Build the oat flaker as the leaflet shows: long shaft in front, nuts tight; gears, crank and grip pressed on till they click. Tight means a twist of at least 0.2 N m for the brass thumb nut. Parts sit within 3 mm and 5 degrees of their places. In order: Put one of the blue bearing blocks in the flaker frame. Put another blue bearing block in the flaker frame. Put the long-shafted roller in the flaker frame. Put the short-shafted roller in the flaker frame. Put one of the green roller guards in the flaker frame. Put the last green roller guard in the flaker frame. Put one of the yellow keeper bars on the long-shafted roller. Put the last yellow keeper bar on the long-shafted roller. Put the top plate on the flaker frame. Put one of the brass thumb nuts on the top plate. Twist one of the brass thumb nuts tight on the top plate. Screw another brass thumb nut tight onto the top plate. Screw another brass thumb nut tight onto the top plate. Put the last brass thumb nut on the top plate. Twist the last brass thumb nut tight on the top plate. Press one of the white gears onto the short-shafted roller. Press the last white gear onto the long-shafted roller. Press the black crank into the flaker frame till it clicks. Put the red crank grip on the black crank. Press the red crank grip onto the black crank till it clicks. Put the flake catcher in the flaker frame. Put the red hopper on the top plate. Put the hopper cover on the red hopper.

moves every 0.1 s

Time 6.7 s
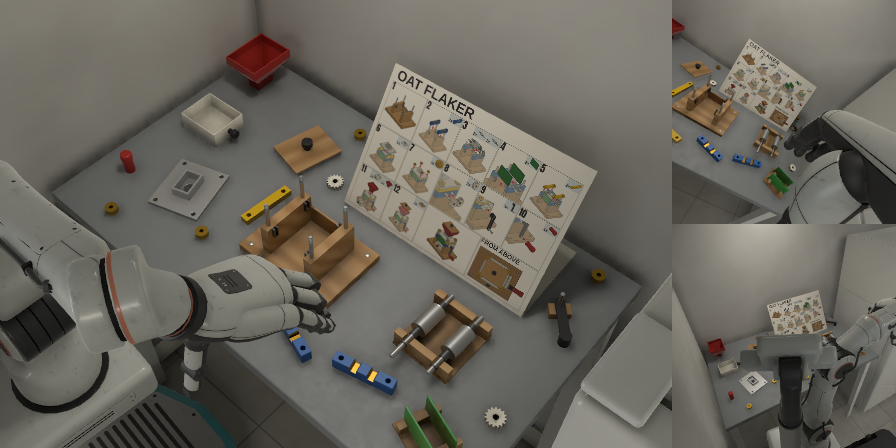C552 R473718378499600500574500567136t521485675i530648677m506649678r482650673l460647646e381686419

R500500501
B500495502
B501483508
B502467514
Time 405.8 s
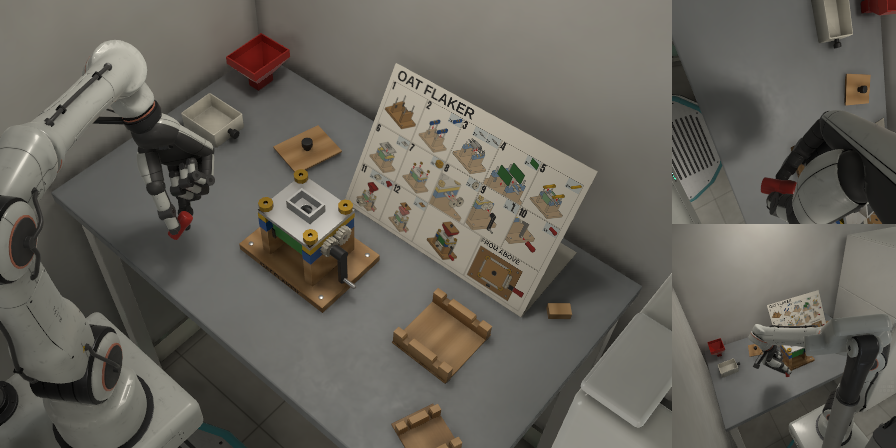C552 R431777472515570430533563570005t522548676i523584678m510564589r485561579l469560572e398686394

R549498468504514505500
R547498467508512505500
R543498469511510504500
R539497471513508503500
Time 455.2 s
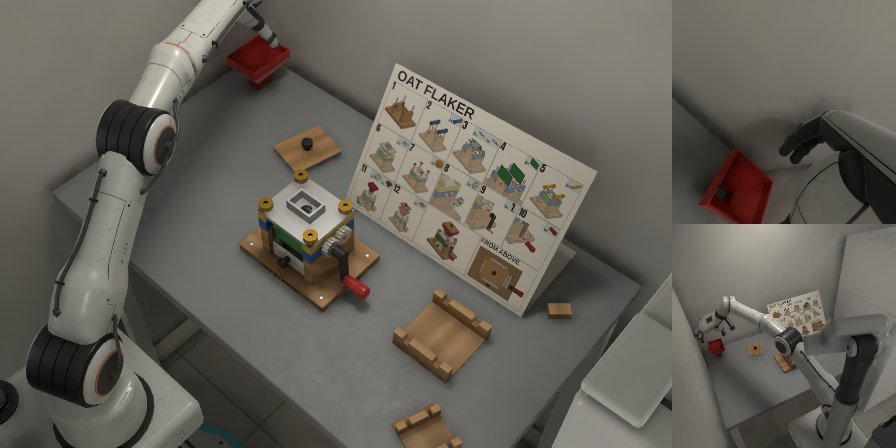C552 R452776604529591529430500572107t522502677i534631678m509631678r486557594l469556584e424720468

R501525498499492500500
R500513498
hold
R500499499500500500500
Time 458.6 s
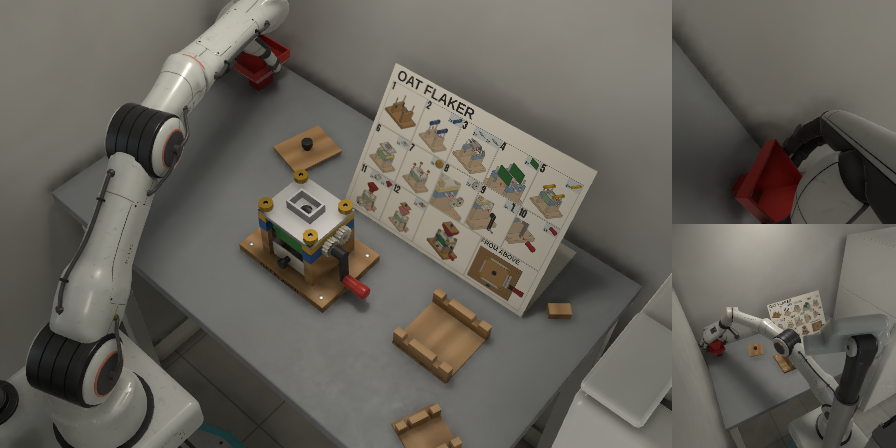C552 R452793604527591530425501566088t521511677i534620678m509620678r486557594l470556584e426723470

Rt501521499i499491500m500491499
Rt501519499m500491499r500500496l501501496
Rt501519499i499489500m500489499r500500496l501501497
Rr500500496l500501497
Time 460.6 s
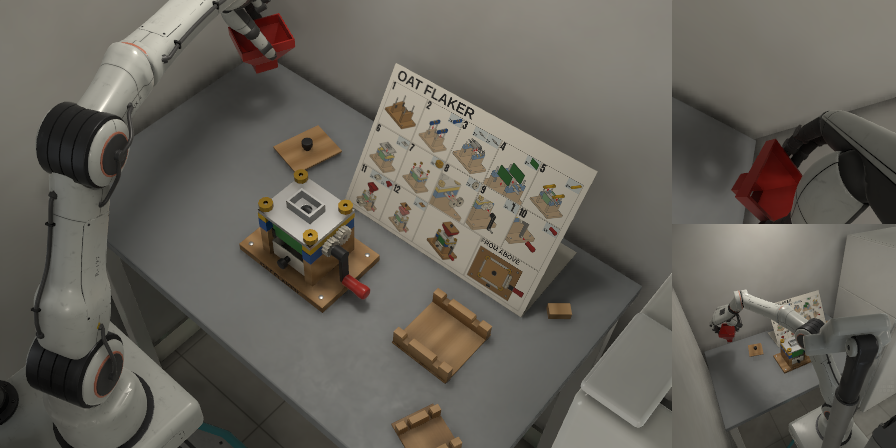C552 R459758577537591517460500592085t522513677i533619678m509619678r486560580l469560572e414695439

R511471456499518500500
R511481453499518499500
R512488450498518499500
R512495450498517500500
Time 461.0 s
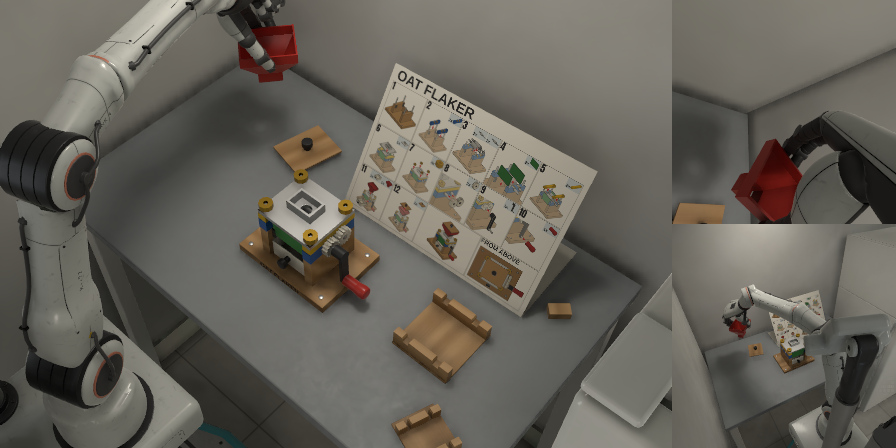C552 R465747555540591505490499599085t522513677i533619678m509619678r486560580l469560572e408688423

R513498449499517500500
R513499448499517499500
R513499448498517499500
R513500449498517500500
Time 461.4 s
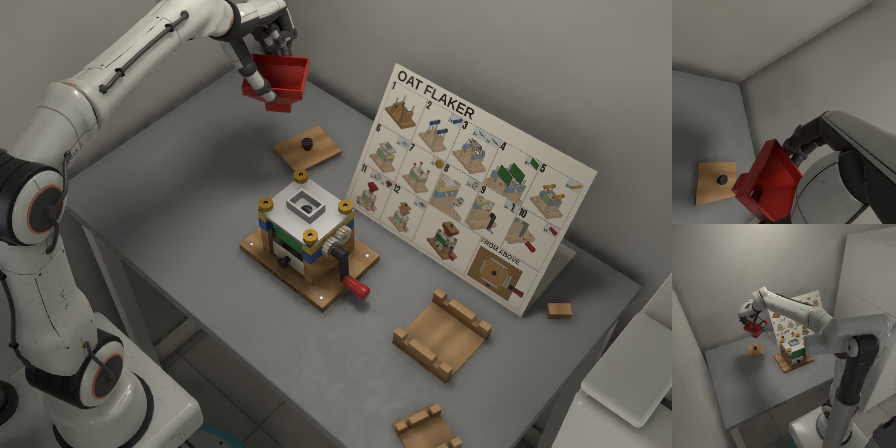C552 R470747536541591496511499599085t522513677i533619678m509619678r486560580l469560572e402686408

R514500448498518500500
R514499448498518500500
R514499448498517500500t500520498i500491499r500501499
R514500449498517500500
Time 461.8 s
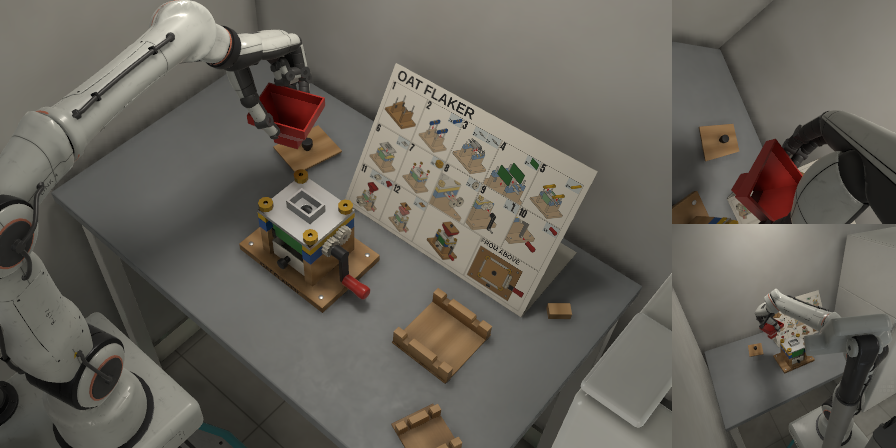C552 R476747510537592485539499592085t522513677i534619678m509619678r486561579l469560572e395686396

R514500448498518500500
R514499450498517499500
R514500452498516499500
R510505464498512500500
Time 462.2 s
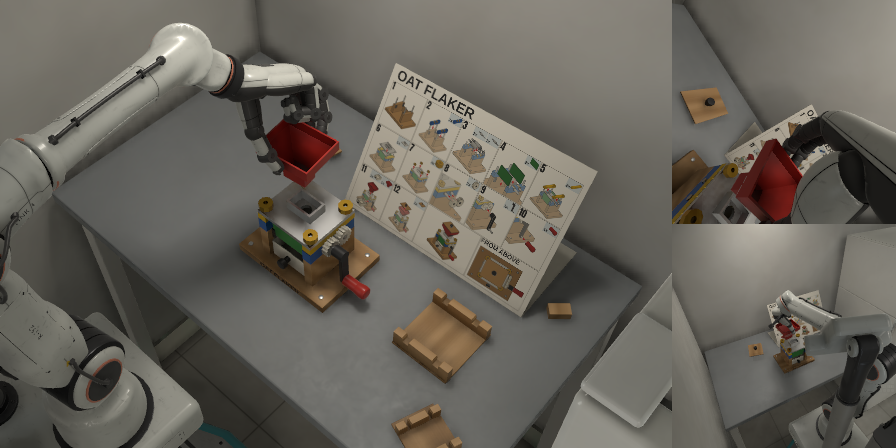C552 R481747491533591477558499581085t521513677i534619678m509619678r486561579l469560572e389687387

R507510478498508500500
R504508490
hold
hold
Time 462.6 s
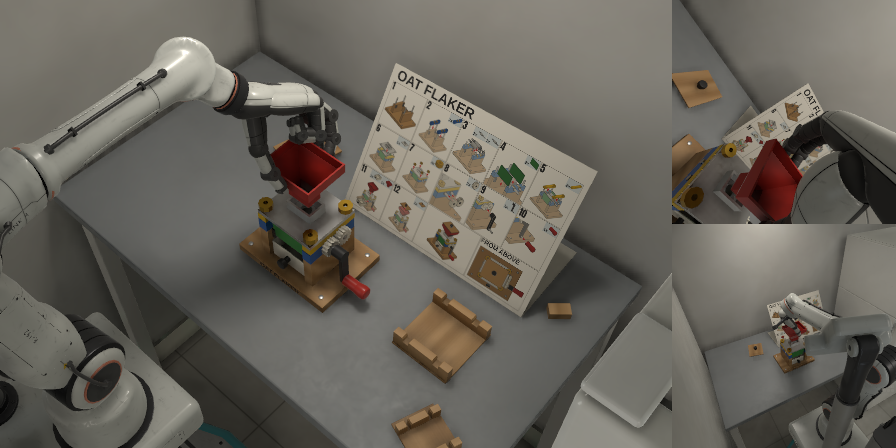C552 R484750482531591473566500575085t521513677i534619678m509619678r486561579l469560572e388688386

hold
hold
hold
R500501500
hold
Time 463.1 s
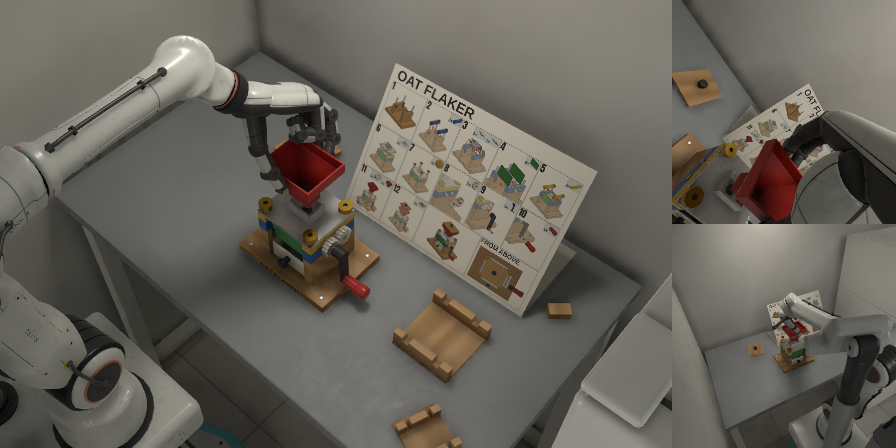C552 R484750483531591472566501575085t521513677i534619678m509619678r486561579l469560572e388687386

hold
hold
R500500500
R500503500
R500505500500501499500
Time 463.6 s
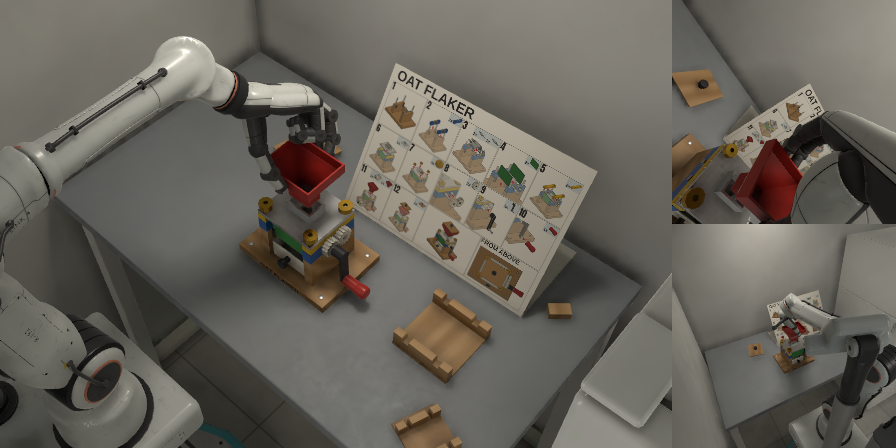C552 R484751483531591472566501575085t521513677i534619678m509619678r486561579l469560572e388687386

R500506499
R500505499
R500505499
R500505500
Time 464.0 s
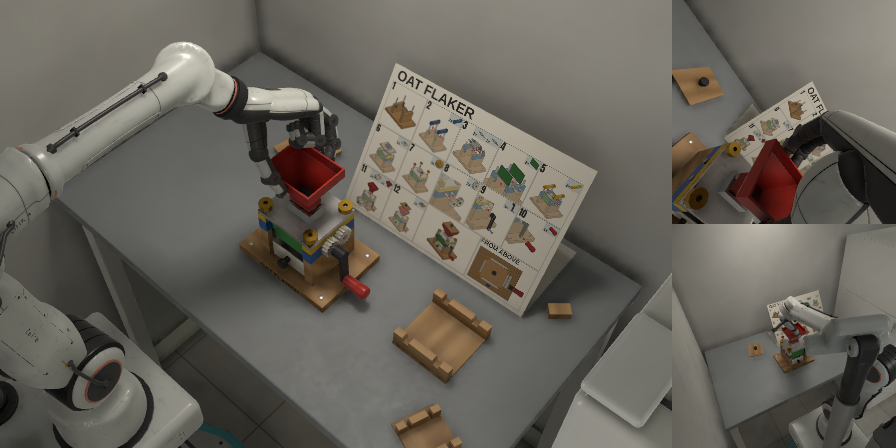C552 R484753483531591472567500574085t521513677i534619678m509619678r486561579l469560572e388687386

R500505500
R500505499
R500505499
R500505499
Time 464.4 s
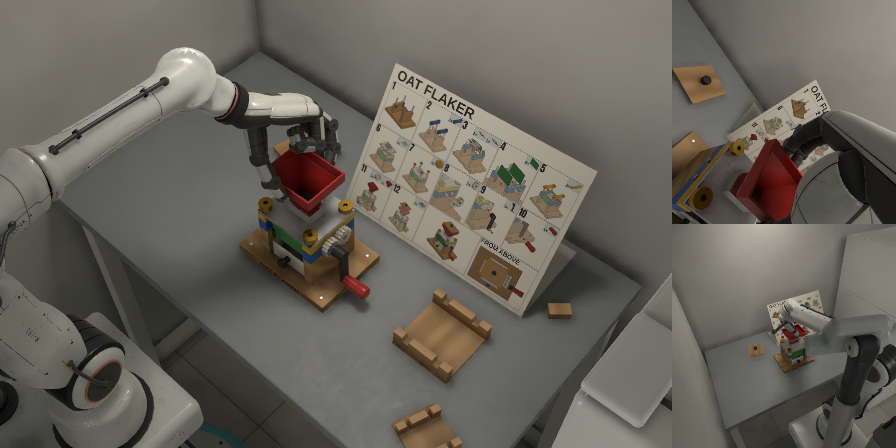C552 R484756483531591472567500574085t521513677i534619678m509619678r486561579l469560572e388687386

R500505500
R500505500
R500505500t502520499
R500503499
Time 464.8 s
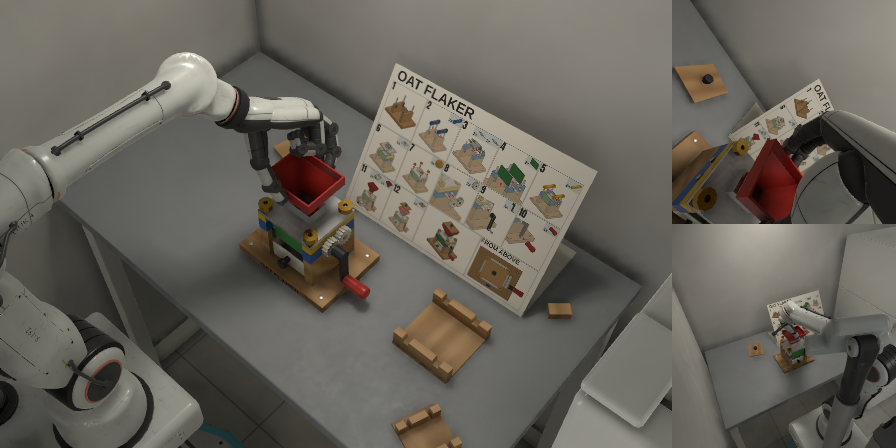C552 R484758483531591472567500574085t521513677i534619678m509619678r486561579l469560572e389687387

R500501499
R500500499501500500500
hold
Rt501518499m500491499
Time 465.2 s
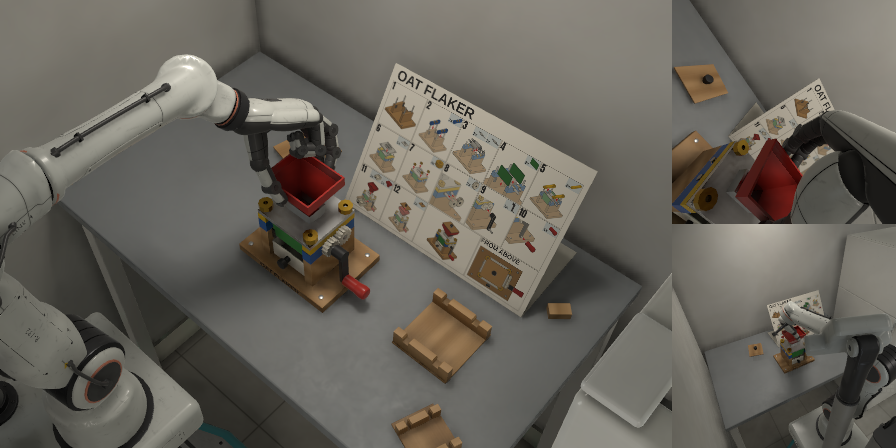C552 R484759483531591473567499575086t522512677i534620678m509620678r486561579l469560572e388687386

Rt500508500i499496500m500496500
Rt500499500i500501500m500501500
Rt500499500
Rt500499500i500502500m500502500
Rt500498500i500502500m500502500
Rt500496500i500504500m500504500
Rt500493500i500507500m500507500r500498506l501498505
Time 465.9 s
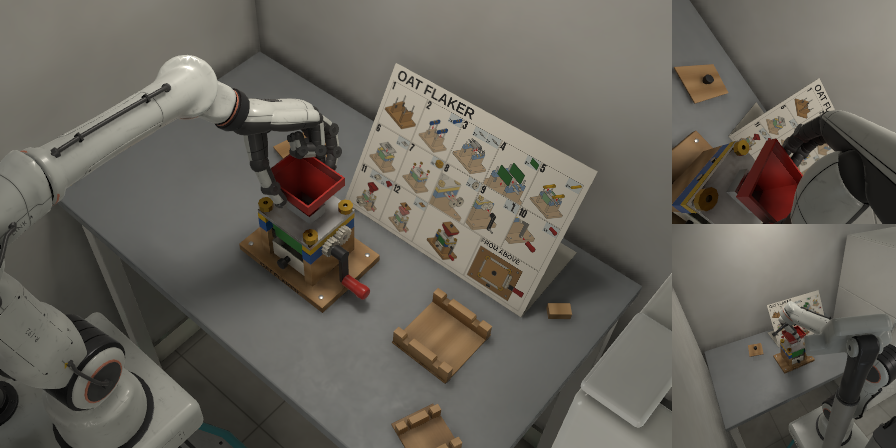C552 R484759483531591473567500575092t521509677i534623678m509623678r486561579l469560572e388687386

Rt500495500r500498505l500498504
Ri500503500r500497510l501497508
Rr500499506l500499504
Rr500500505
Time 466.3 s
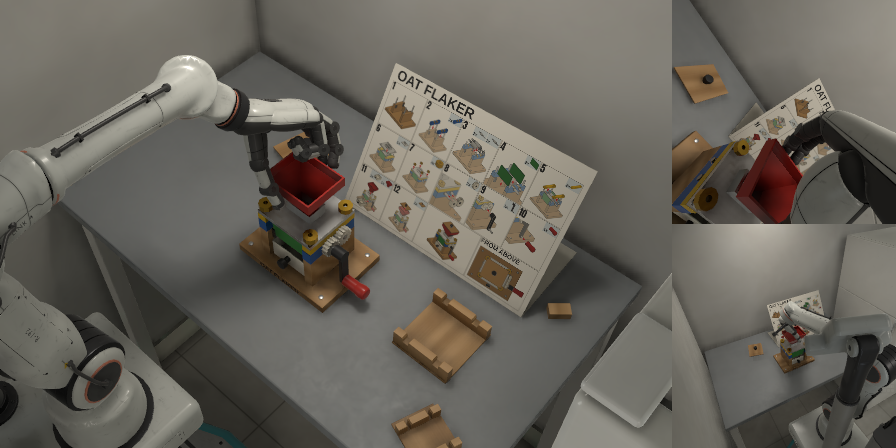C552 R484759483531591473567499575103t521504677i534628678m509628678r486558589l469556579e388687386

Rr500500503l500500502
Rr500500503
Rr500500503l501500502
Rr500499502l501500502
R500492500l500500502
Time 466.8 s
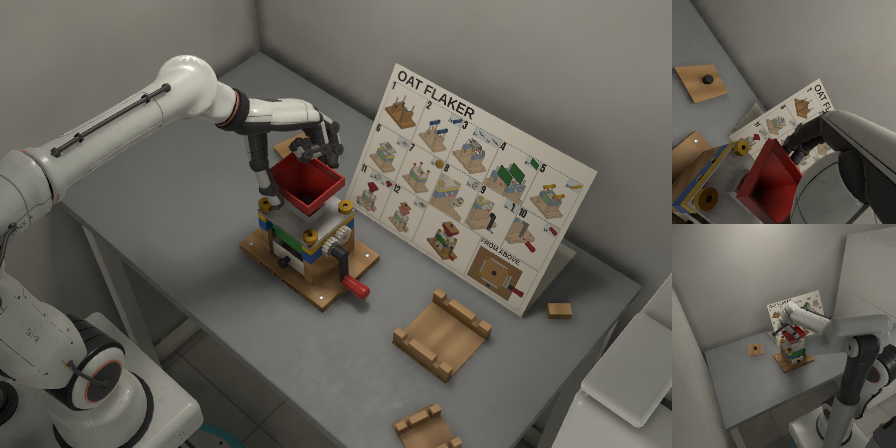C552 R484759483531591473567499575103t521504677i534628678m509628678r486558593l470556582e388687386

R500482500t500501500i500499500m500499500l500499503
R500476510500497501500t500506500i500493500m500493500
R499478525501494503500t500512500i500488500m500488500
R499482538501491505500t500512500i500488500m500488500
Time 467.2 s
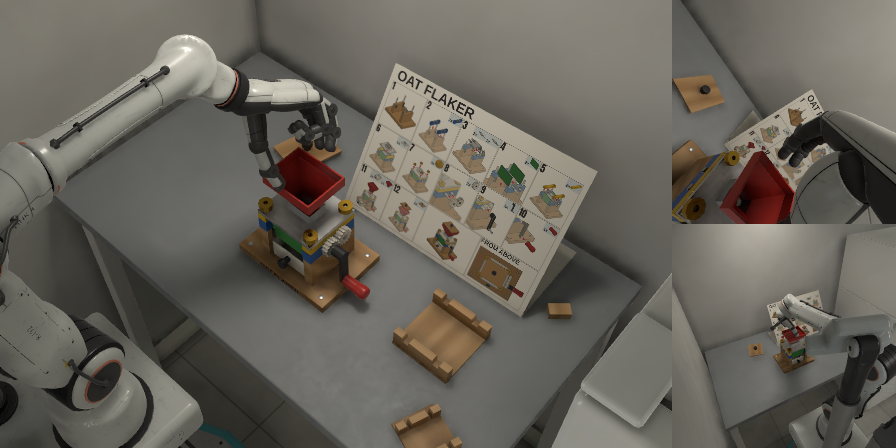C552 R483750488531592475563500577090t521510677i534621678m509622678r486557594l469555585e390687389

R500486547502488506500t500511500i500488500m500488500
R500491551503487507500t500510500i500488500m500487500
R499494552503487507500t500509500i500488500m500487500
R499500551503487507500t500509500i500488500m500487500
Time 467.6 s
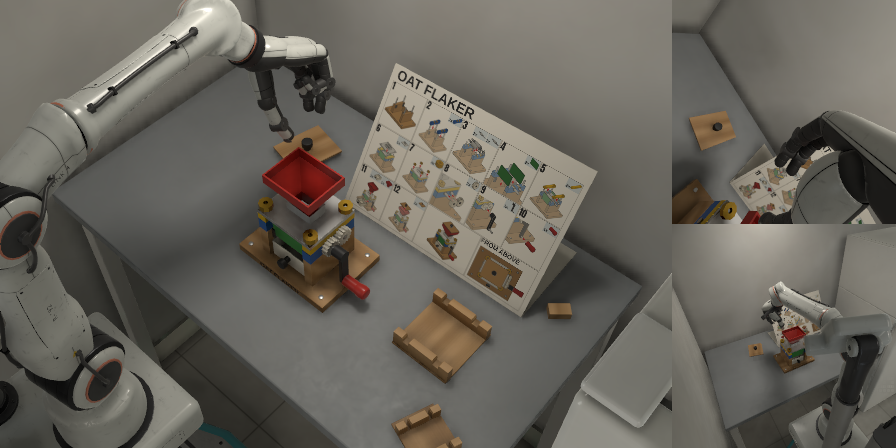C552 R483746510525595481548505588060t522524677i534605678m509605678r486557594l469555585e399685403

R499505551504486507500t500509500i500489500m500494500
R500516546504486508500t500510500i500495500m500494500
R501528541505485508500t500499500i500499500m500498500
R502540532505486508500t500504499i499496500m500494499r500500499l501500498
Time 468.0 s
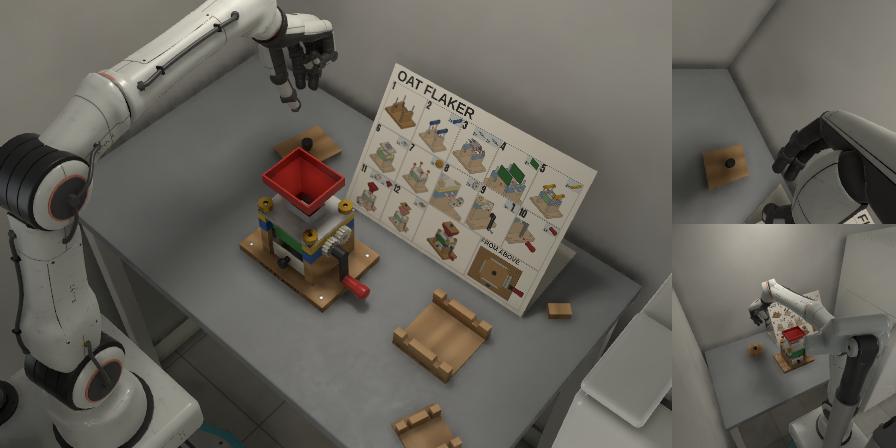C552 R482753531517598489527506596042t522533677i534596678m509596678r486557594l469555585e410687418

R501545524504487507500t500503500i500498500m500498500r499500500l501500500
R501549520504487507500t500505500m500499500
R501550520504488507500t500504500r500500501
R502549519504488507500i500501500m500501500
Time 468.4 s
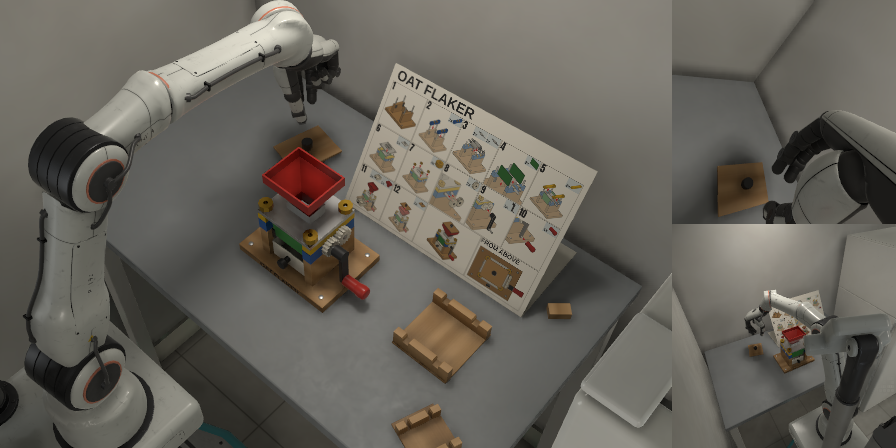C552 R481774542508600495507505600036t522537677i534594678m509594678r486557594l470555585e419692429

R502548519504488507500
R501542514503491505500
R501535508502494503500
R500520503
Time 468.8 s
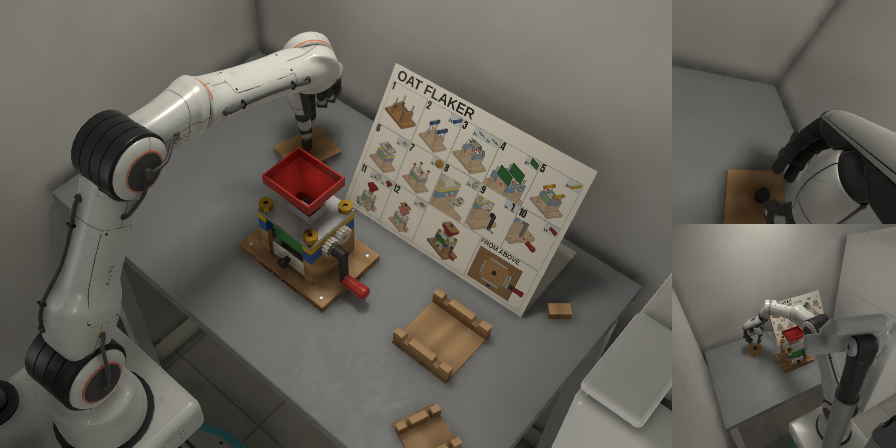C552 R481791549501600497494503600035t522538676i534595678m509595678r486557594l470555585e427698438

R500508500502500501500
hold
hold
hold
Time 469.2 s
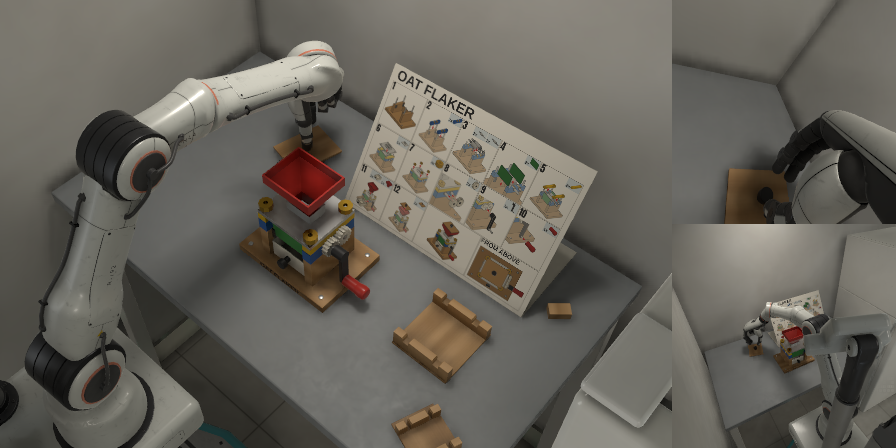C552 R481794550500600499493501600035t522538676i534595678m509595678r486557594l470555585e428699439

hold
hold
R499498498
hold
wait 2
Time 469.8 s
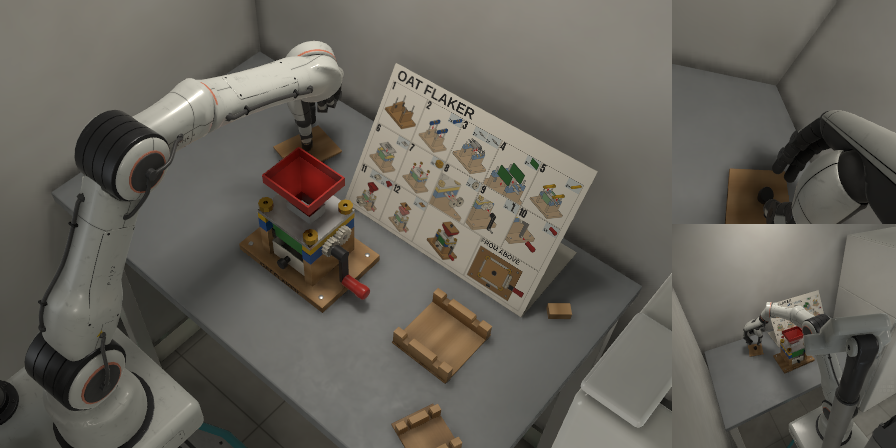C552 R481794549500600499493501600035t522538676i534595678m509595678r486557594l470555585e428698439

R500507499
R500515499500499500500
R500519499
R500517499
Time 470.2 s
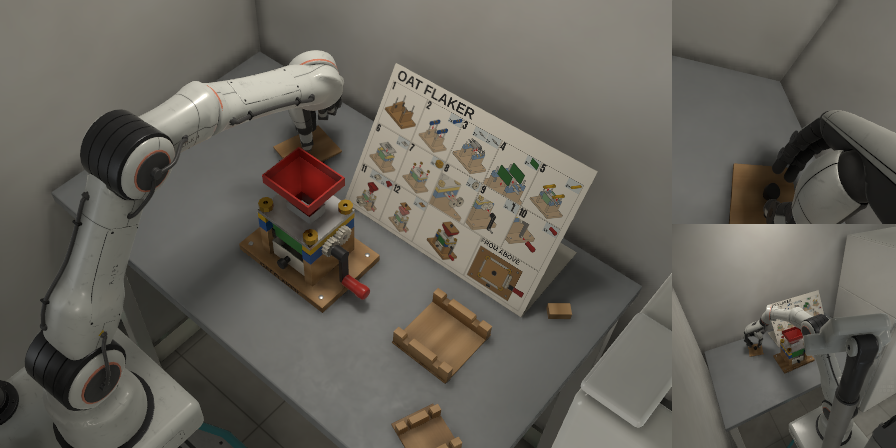C552 R481800549500600499492501600035t522538676i534595678m509595678r486557594l470555585e429700440

R500515499
R500512499
R500506499
R500502499
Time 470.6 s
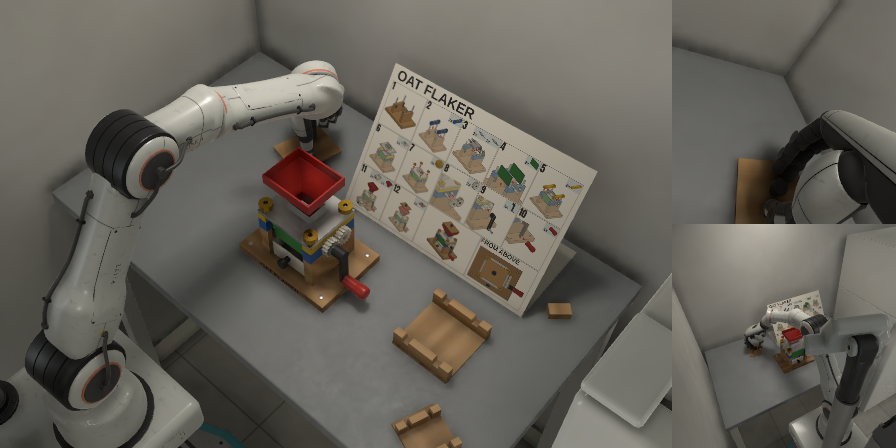C552 R481805549500600499492501600035t522538676i534595678m509595678r486557594l470555585e430701441

hold
Rt500502500i500497500m500497500
Rt500504500i500495500m500494500
Ri500495500
Rt499504500i500495500m500494500
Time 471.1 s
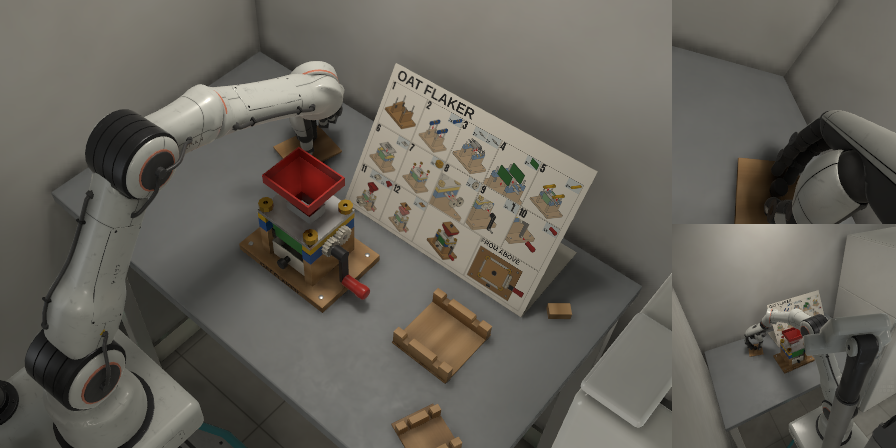C552 R481805549500600499492501600027t522541676i534590678m509590678r486557594l470555585e430701441

Rt499503500i500495500m500494500
Rt500503500i500494500m500494500
Rt500504501i500494500m500494500
Rt500504501i500494500m500494500
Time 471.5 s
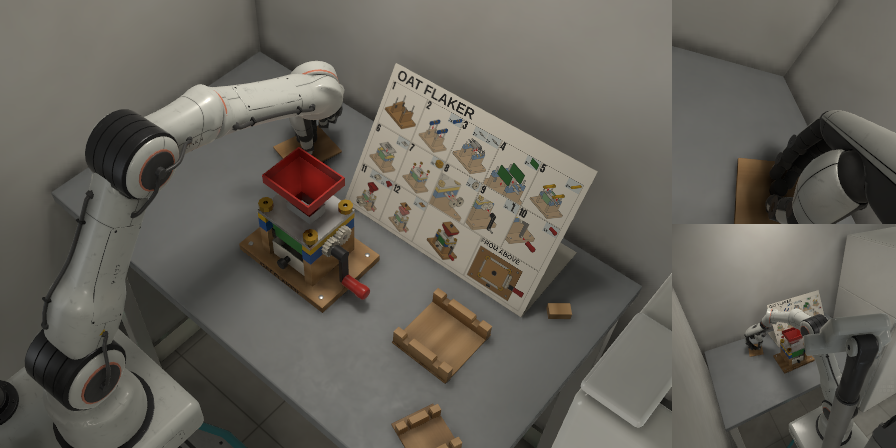C552 R481805549500600499492501600018t521544676i534585678m509584678r486557594l470555585e430701441

Rt500499500i500494500m500499499
Rt501508497i499497498m500496497r500500499l500500499
Rt501517494i498495497m499493496r500500496l500500496
Rl501500496
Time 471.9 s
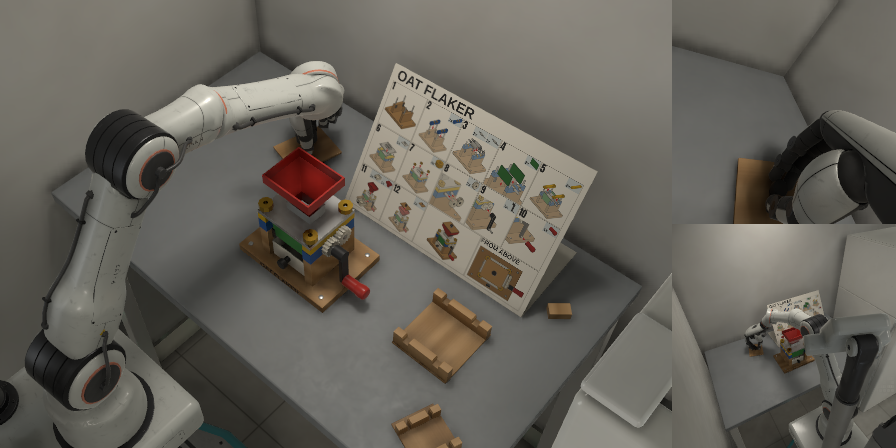C552 R481805549500600499492501600015t521546676i534582678m509581677r486557593l470555583e430701441

Rt501515496i499494498r500500496l501501496
Rr500500496l501501496
Ri499493498r500500496
Rr500501496l501501497
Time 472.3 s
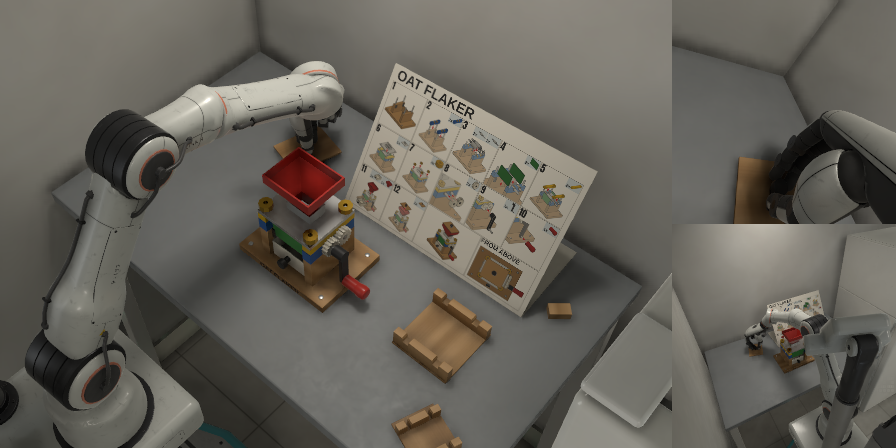C552 R481805549500600499492501600014t522547676i534582678m508581678r486557587l470556578e430701441

Rr500501496l500501497
hold
Rr499501496l500501497
R500497499
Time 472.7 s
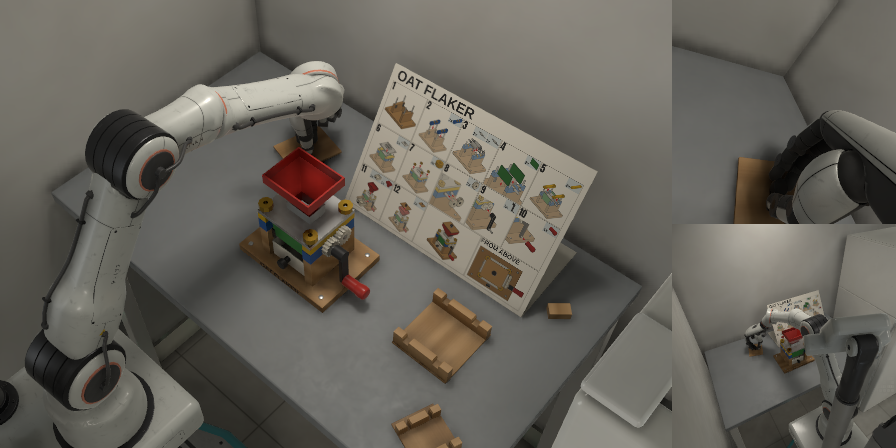C552 R481805549500600499492501600014t522547676i534582678m508581678r486558583l470558575e430701441

R500488499
R500476497500502500500r500502498l500501498
R500463492500507500500t501515495i498492497
R500455487500513500500t501516495i498491497m500493497r500502499l500501499
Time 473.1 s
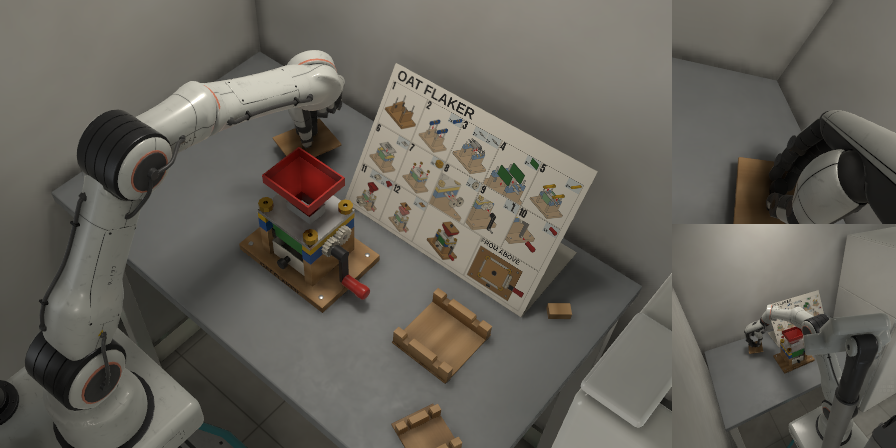C552 R481799549500600499495501600013t522547676i534582678m508581678r486559580l469559573e427698438

R500451483500516500500t501518495m500492497r499502499
R500449481499518500500t501519494i498490496m500491496
R500448481499518500500
R500447481499519500500
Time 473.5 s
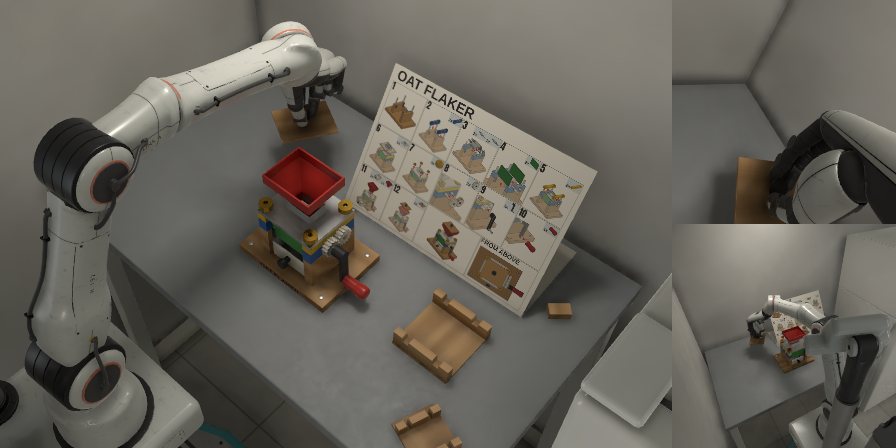C552 R482775541500600500522500597013t521547676i534582678m509581678r485561579l469560572e418691426

R500447480499519500500
R501448480498519500500
R501451478498519499500
R501455475499519499500
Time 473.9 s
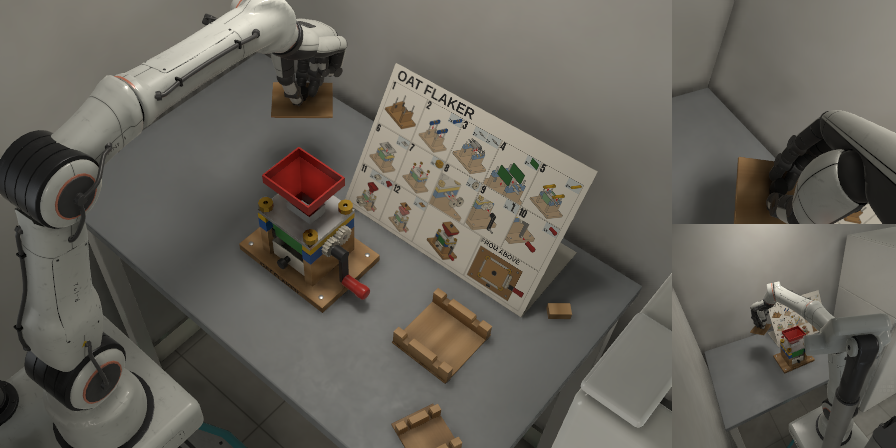C552 R482753533500600499550501587013t521547676i534582678m509581678r485561579l469560572e410687417

R501465468499518500500
R502475462498518500500
R502486454498519500500
R502494447498519500500
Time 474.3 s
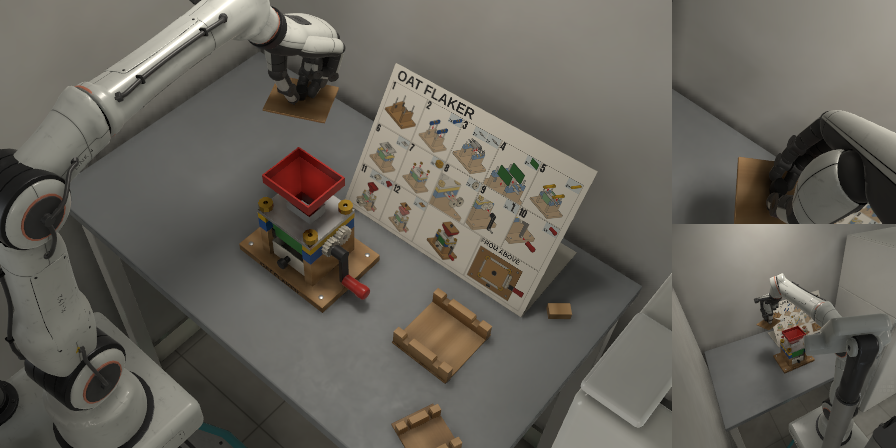C552 R483742517500600499572501570013t521547676i534582678m509581678r485561579l469560572e402685407

R502498444498519500500
R502500445498519500500
R503500445498519500500
R502501449498517500500
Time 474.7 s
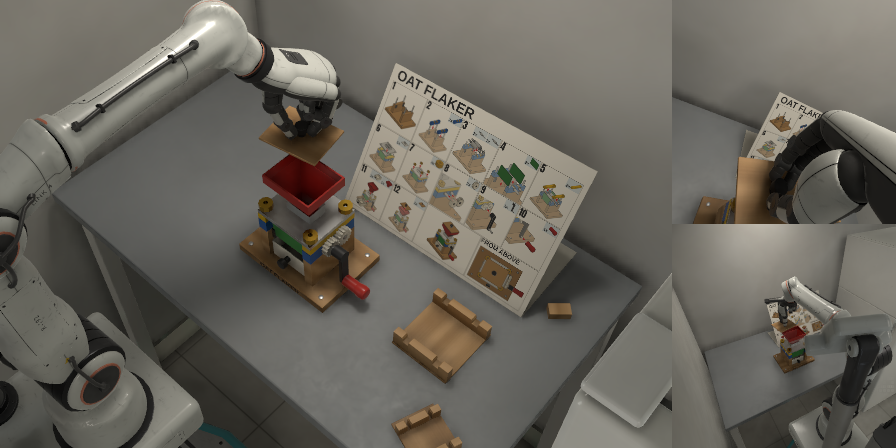C552 R484741494499600500588501547013t521547676i534582678m509581678r485561579l469560572e392686394

R502506461498513500500
R501511476498508500500
R501509489
hold
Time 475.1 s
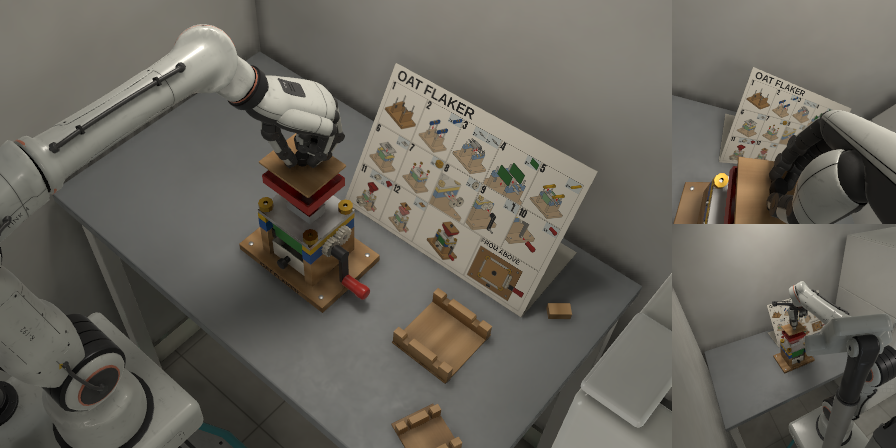C552 R485744482499600499594501534013t521547676i534582678m509581678r485561579l469560572e387687389

hold
R500500499
R500500499499500500500
R500502499499501500500
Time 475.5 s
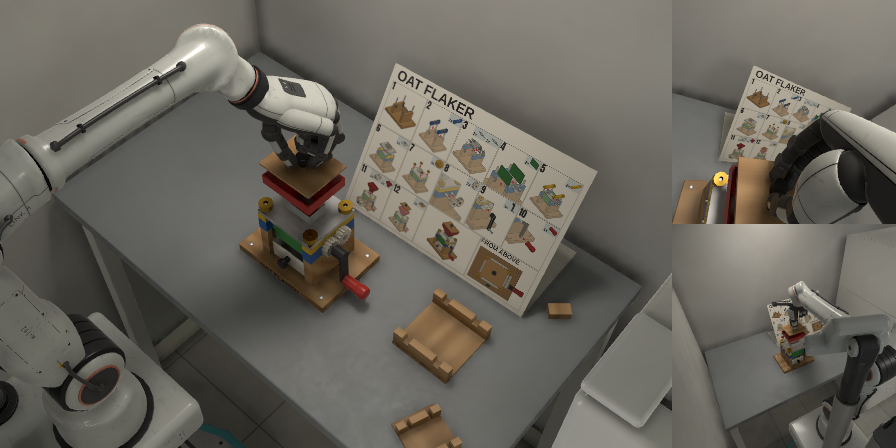C552 R485744482499600498594501534013t521547676i534582678m509581678r485561579l469560572e387687389

R500504500498501499500
R499506500498501499500
R499506500499501499500
R500505500499501499500
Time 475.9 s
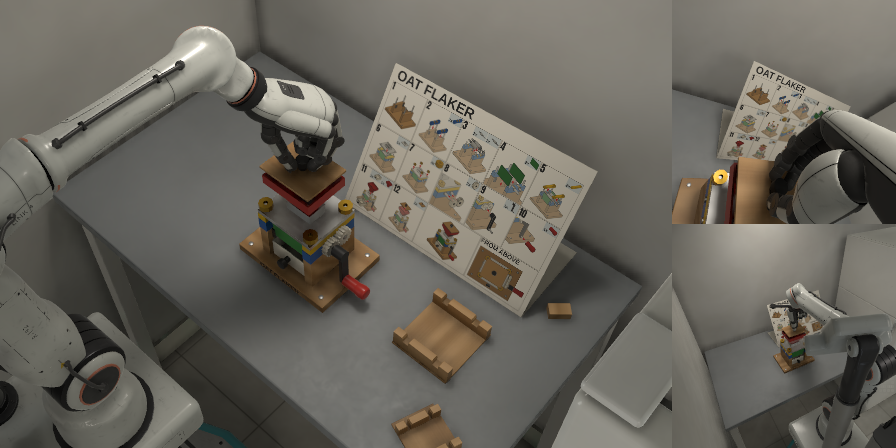C552 R485747482501600496595501532013t521547676i534582678m509581678r485561579l469560572e388687389

R500505499
R500505499
R499505499500500499500
R500505500
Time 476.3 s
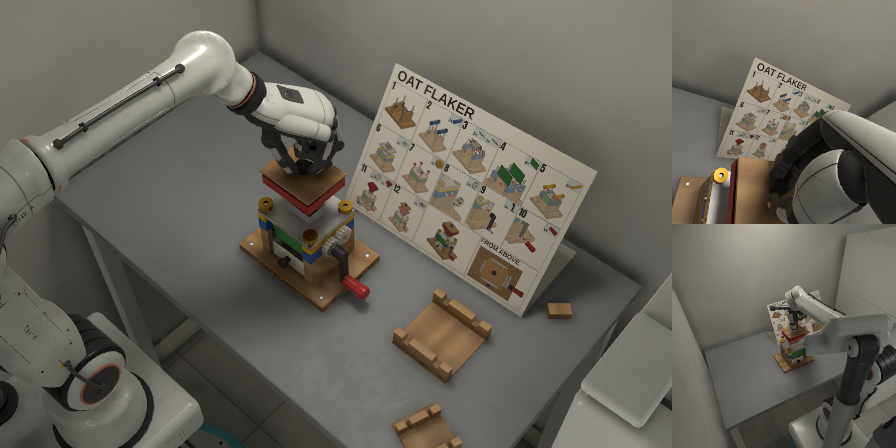C552 R485749482502600495595500532013t521547676i534582678m509581678r485561579l469560572e388687389

R500505500
R500499499
Rm500492497
hold
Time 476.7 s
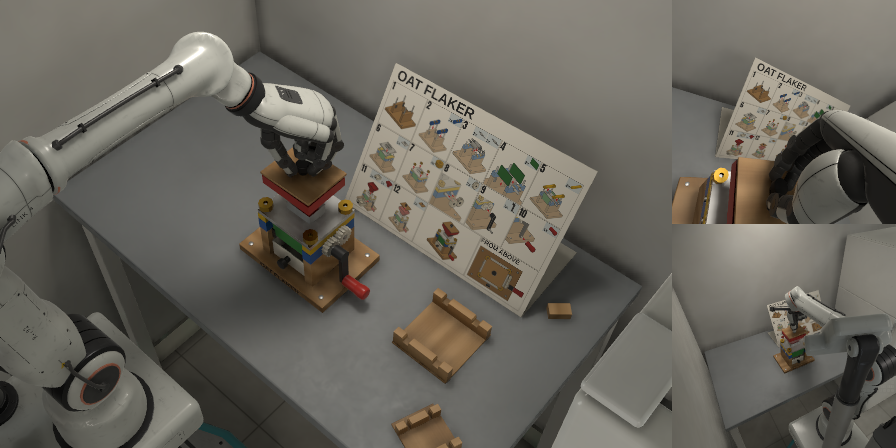C552 R485749482502600495595500532013t521547676i534582677m509581677r485561579l469560572e388687389

hold
hold
hold
R500495500
R500492500
